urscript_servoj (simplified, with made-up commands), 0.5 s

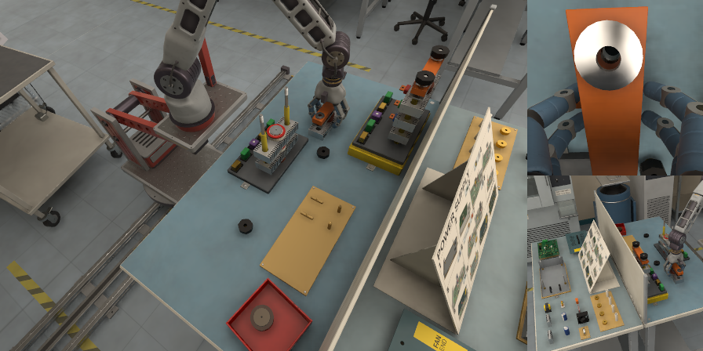R joints -23 27 112 0 41 24, 773 199 32, 0 0 -100, 100 -1 0, 61, tips 19 -39 147, 18 38 146, -18 38 146, -18 -38 146. Torso joints 320. Camera 1057 -511 766, -37 44 -82, 83 56 -8
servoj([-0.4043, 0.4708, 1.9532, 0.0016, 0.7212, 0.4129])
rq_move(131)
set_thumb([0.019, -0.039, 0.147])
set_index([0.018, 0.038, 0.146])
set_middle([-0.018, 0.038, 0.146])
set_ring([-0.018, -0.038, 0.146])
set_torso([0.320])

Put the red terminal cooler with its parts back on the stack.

servoj([-0.4048, 0.4757, 1.9569, 0.0018, 0.7112, 0.4129])
rq_move(255)
set_thumb([0.018, -0.006, 0.136])
set_index([0.018, -0.006, 0.130])
set_middle([-0.018, -0.006, 0.130])
set_ring([-0.018, 0.005, 0.130])
